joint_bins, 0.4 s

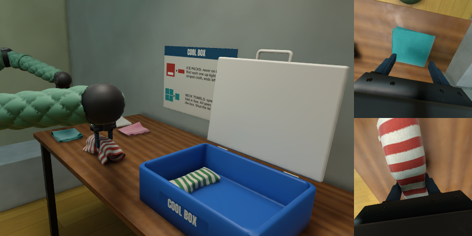R joints 111 63 -116 126 -87 78 -21, 617 -305 54, 0 0 -100, 99 -16 0, 53. L joints 108 36 -105 121 100 -79 71, 618 46 113, 0 0 -100, 20 98 0, 84. Torso joints 530. Camera -76 -1317 525, 74 61 -27, 64 -77 3

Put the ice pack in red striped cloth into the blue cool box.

141 132 132 127 141 139 126 100 128 128 128 128 128 128 128 195 128
